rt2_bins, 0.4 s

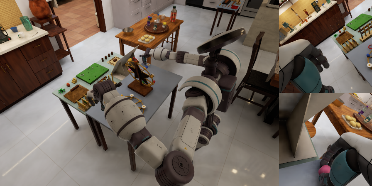R 942 -508 825, 2 -3 -100, 75 -66 3, 18, tips 21 38 153, 34 75 154, 9 77 154. L 464 583 1333, 4 0 -100, -100 0 -4, 50, tips 21 -23 153, 34 -93 155, 9 -93 155. Base. Camera -133 927 2085, 44 -54 -71, -78 -62 -2

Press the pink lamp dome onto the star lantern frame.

0 125 131 142 130 129 130 249 128 130 127 128 127 128 128 127 128 128 128 128 128 128 128 147 128 128 128 128 128 128 128 128 128 128 128 128
